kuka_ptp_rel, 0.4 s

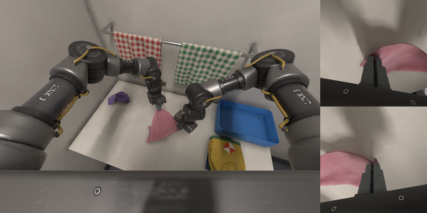R joints 84 18 -116 121 -62 -26 53, 398 -113 139, 12 12 -99, -71 -69 -17, 3. L joints 87 -1 -117 71 -59 14 -61, 524 8 141, -13 -12 -98, -71 -68 17, 4. Torso joints 855. Base. Head 0 56. Camera 121 -3 759, 56 0 -83, 0 -100 0

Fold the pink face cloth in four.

R: PTP_REL {A1 -0.08, A2 0.11, A3 0.05, A4 -0.22, A5 0.16, A6 0.04, A7 -0.36}
R: GRIP(0.0)
L: PTP_REL {A1 0.00, A2 -0.10, A3 -0.03, A4 -0.08, A5 -0.06, A6 0.02, A7 0.03}
L: GRIP(1.1)
SET_base({forward 0.0, left 0.0, turn_left -2.13})
